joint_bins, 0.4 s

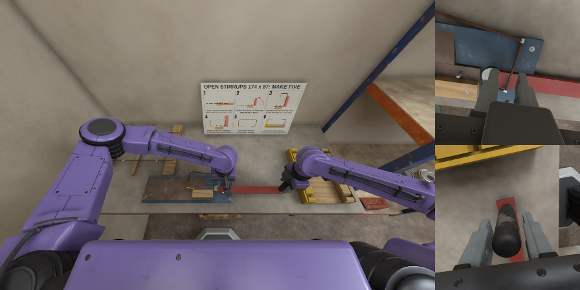R joints 111 84 47 137 -80 -88 -10, 336 -292 80, 0 -1 -100, -100 0 0, 42. L joints 89 15 70 108 -73 -84 118, 360 -24 56, 0 -1 -100, -2 -100 0, 26. Torso joints 826. Base. Head 0 55. Camera 122 0 682, 57 0 -82, 0 -100 0

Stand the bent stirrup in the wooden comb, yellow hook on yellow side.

116 92 141 132 130 136 162 113 116 120 128 110 123 128 101 70 128 128 128 128 128 128
